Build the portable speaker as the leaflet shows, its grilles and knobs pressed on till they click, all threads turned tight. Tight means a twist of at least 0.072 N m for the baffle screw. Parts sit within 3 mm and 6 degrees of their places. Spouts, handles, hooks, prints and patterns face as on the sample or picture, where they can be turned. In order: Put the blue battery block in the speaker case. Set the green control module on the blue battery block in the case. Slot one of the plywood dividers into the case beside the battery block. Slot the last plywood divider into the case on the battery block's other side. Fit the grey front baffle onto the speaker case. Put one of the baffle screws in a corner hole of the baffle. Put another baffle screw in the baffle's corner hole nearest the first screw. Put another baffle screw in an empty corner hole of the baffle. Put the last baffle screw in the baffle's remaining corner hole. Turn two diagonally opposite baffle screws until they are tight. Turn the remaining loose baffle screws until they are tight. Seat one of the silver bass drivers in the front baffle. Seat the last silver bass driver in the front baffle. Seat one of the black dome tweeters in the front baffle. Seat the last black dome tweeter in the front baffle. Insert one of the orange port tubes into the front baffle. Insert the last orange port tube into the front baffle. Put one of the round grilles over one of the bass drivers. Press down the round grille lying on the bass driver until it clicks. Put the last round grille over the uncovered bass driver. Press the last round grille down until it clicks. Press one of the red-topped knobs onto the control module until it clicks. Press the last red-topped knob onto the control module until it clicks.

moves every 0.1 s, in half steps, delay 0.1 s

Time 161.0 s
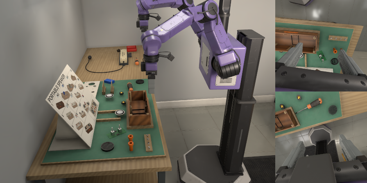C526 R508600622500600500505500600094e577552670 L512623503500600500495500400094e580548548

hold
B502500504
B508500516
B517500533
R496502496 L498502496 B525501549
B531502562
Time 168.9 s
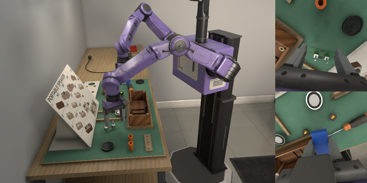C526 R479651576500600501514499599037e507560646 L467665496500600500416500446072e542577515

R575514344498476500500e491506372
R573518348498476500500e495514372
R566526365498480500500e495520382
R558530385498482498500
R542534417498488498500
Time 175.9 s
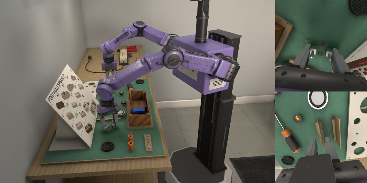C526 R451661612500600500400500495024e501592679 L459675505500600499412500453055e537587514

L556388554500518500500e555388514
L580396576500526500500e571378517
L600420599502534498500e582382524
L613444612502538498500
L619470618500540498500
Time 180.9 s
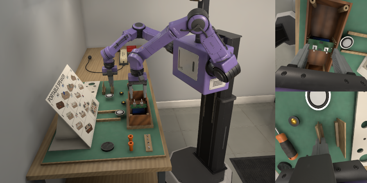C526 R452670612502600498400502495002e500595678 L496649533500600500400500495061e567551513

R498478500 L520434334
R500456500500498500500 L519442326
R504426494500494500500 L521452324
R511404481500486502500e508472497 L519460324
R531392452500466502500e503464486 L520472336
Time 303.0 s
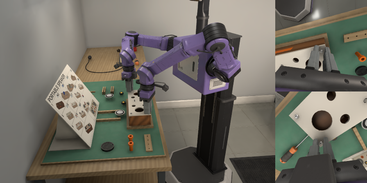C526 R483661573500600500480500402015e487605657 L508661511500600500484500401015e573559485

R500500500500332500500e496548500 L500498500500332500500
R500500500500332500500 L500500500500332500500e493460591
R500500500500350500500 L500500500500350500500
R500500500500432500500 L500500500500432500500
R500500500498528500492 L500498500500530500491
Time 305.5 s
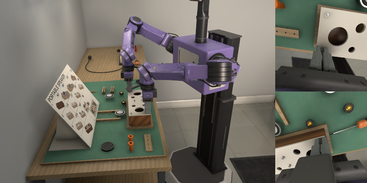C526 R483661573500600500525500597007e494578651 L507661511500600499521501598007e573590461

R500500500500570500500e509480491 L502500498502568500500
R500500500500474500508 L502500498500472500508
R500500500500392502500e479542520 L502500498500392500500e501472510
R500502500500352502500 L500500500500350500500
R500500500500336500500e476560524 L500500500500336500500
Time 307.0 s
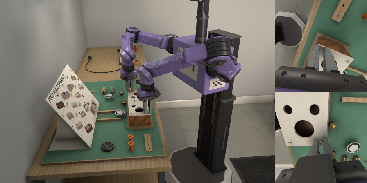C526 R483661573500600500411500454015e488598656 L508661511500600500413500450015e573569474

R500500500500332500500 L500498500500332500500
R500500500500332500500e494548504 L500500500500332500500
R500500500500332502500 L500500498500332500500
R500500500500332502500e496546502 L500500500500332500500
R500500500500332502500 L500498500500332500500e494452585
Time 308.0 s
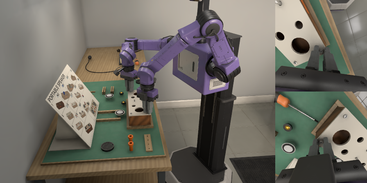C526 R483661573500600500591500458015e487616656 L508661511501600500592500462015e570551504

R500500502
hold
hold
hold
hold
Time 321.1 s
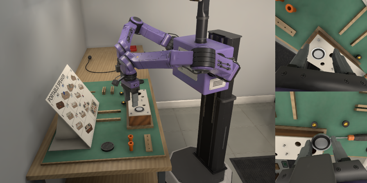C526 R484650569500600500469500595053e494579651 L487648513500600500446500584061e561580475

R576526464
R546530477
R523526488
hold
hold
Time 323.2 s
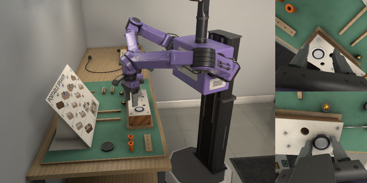C526 R494661564500600500469500595053e492580644 L487648513500600500446500584061e561580475

hold
hold
R500504500500500500500
R500500500
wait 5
R500500500500500500510
R500500500500500500508
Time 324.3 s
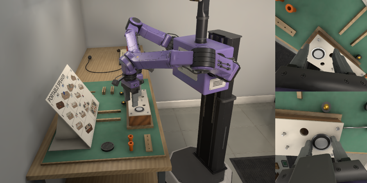C526 R494661565500600500469500595062e492580644 L487648513500600500446500584061e561580475

hold
hold
hold
R498484504
R495462510500498500500
R481442538500494500500
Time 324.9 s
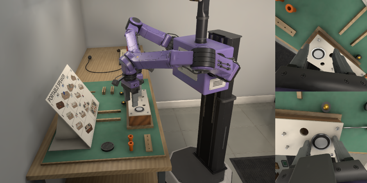C526 R494660565500600500469500595061e493580645 L487648513500600500446500584061e561580475

R463432573500490500500e522494587 L500498502
R444438610500486500500e529512620 L499486510500502500500
R430446636500484500500e536528638 L494468527500506500500
R421458652500482500500e542546639 L484460561500512500500
R417468659502480500500e548556635 L473462598500522500483
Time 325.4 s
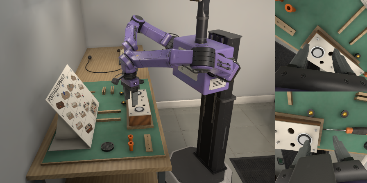C526 R483648584500600499461501592061e498581666 L486645516500600500448500585061e560579477

R418480661502480500500 L466480633500528500500
R416488661502480500500 L459500653500534500500
R421498650502482500500 L458526662500534500500
R430506634502482500500 L458546662500534500500e422538610
R447516602502486500500 L461572653500532500500e426556608
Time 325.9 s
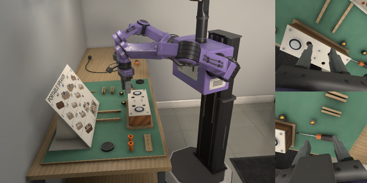C526 R468645613500600499450501587061e508593687 L479645544501600500466501594044e546580495

R463522571 L464594639500530502500
R479520542 L472608610502524502500
R490514521 L480612580502518502500
R497506508502498502500 L487596547
L494576525500506502500
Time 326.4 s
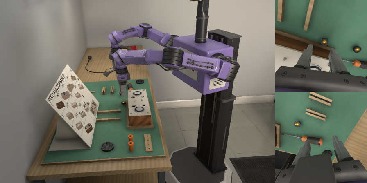C526 R463649622500600499446501584061e511598691 L473664565501600500481500598044e536592511

L497550508
R500500500500500500500
hold
hold
hold
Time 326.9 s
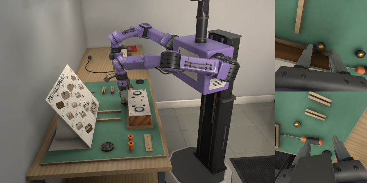C526 R463649623500600500446500584061e511598691 L473670566500600500482500598044e534595513

hold
L502516500
L502532500
L502542500
L500540500
L500526500
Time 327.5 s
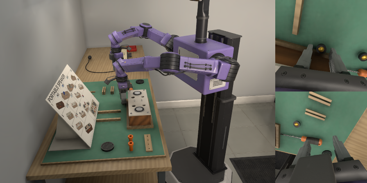C526 R463649623500600500446500584061e511598691 L473675566500600500482500598044e534597513

L500514500500500500478e498514498
hold
hold
hold
L500498500
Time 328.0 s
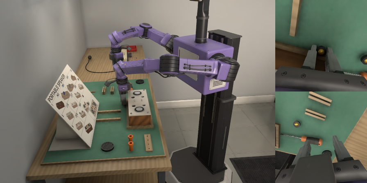C526 R463649623500600500446500584061e511598691 L473677566500600500482500598026e534599513

L502480500502500500494
L502454498502498500500
L504416494500492500500
L507386483500482500500
R502498500 L515364465500462500500e530418472
L524358446500440500500e545408457
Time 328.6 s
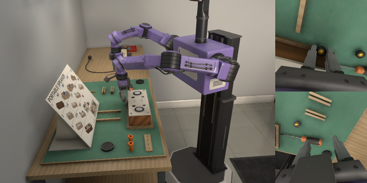C526 R463649623500600500446500584061e511598691 L473665564500600500477500597026e536590510

L534372423500414500500e556404446
L541396407500396498500e566406441
L546430396500384498500e572416439
L548462392500378498500
L548496392500376498500
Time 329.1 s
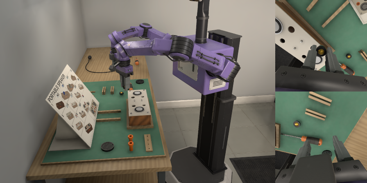C526 R463649623500600500446500584061e511598691 L480644549499600500427499568026e549573499

L548526394500380498500
L541554409500396498500
L533570427500418498500
L521570452500446498500e508504479
L512558473500470500500
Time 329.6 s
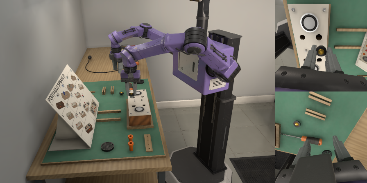C526 R463648622500600500446500584061e511598691 L488650532500600500400500504026e557567492

L507538489500486500500
L504520496
hold
hold
hold
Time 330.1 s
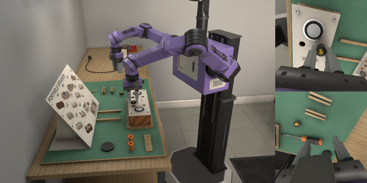C526 R463649623500600500446500584061e511598691 L489657529500600500400500494026e556568491

hold
L500504500
L500508500
L500514500
L500516502
L500516502
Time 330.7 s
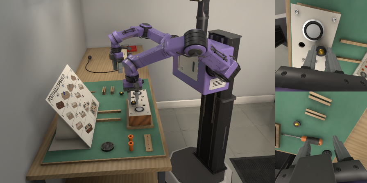C526 R463649623500600500446500584061e511598691 L489658529500600500400500494026e556569491

L500516500
L500514500
L500514500
L500510500
hold
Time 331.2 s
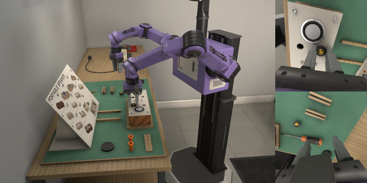C526 R463649623500600500446500584061e511598691 L489661530500600500400500494026e555570491

L500500500
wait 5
R503496488 L500500500500500500510
R506498473 L500500500500500500509
R510514447
R514536425500500500483 L502496498
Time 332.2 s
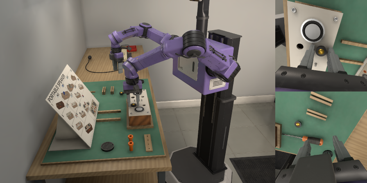C526 R464649619500600500446500584061e510597690 L489661530500600500400500494035e555570491

R519564404 L502480498
R520582396 L499462492
R521590404e445494432 L498448470
R518588420e451504439 L496446440
R514574445e465512456 L493460400
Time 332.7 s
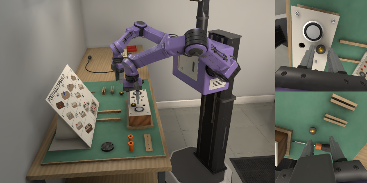C526 R467664601500600500446500584044e500593678 L489653525500600500400500494035e558568490

R507556465e476514470 L490478368500502500505
R505534482 L488502344
R501518492 L488518334
L488534336
L490546342e516552443
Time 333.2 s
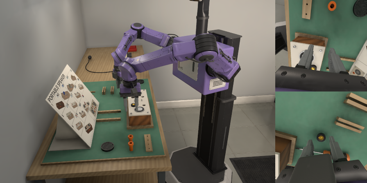C526 R468670597500600500446500584044e497595674 L487654498500600501400500495040e564572478

L492556364
L494562388
L496558422
L497550454
L498532478
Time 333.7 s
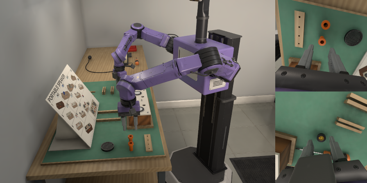C526 R468670597500600500446500584044e497595674 L486665477500600500400500495040e565581471

hold
hold
hold
hold
R500516500
R502532500
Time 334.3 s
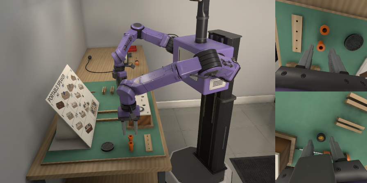C526 R468670597500600500446500584044e497595674 L486667477500600500400500495040e564582471

R502542500
R500540500
R500526500
R500514500500500500478
hold
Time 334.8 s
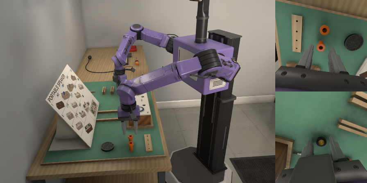C526 R468677597500600500446500584044e496597673 L486667477500600500400500495040e564582471

R500502500
hold
R500498500
R500480500500500500494
R504456494
R510424477
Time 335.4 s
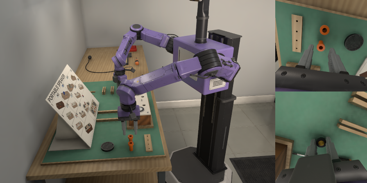C526 R468675597500600500446500584026e496596673 L486667477500600500400500495040e564582471

R521400454e500456476
R535390425e492444450
R545392398e489436427
R553406378e485432403
R560422365e486436387
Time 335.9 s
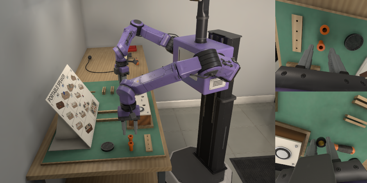C526 R474656583500600500446500584026e495585663 L486667477500600500400500495040e564582471

R566444357500498500500e487448375
R566468357e490462370
R559502373e491482380
R547532398
R531548434
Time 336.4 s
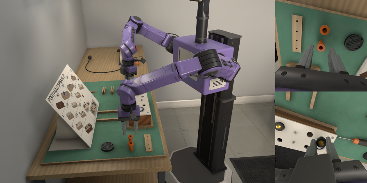C526 R486650558500600501445499584026e493578640 L486667476500600500400500495040e564582471

R517548463
R507536485
R502520496
hold
hold
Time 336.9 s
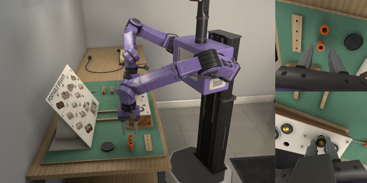C526 R488657553500600500445500584026e492580634 L486667477500600500400500495040e564582471

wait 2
R500504500
R500508500
R500514500
R500516500
R500516500
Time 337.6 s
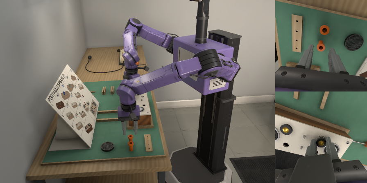C526 R488658553500600500445500584026e492580634 L486667477500600500400500495040e564582471

R500514500
R500514500
R500514500
hold
hold
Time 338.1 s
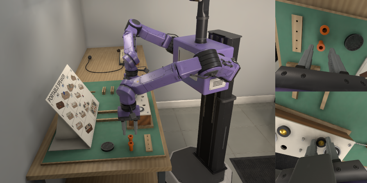C526 R488661553500600500445500584027e491581634 L486667477500600500400500495040e564582471

R500500500
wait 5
R500500502500500500510 L500512500
R500500502500500500508 L502526500
L502534500
R500496500 L502532500
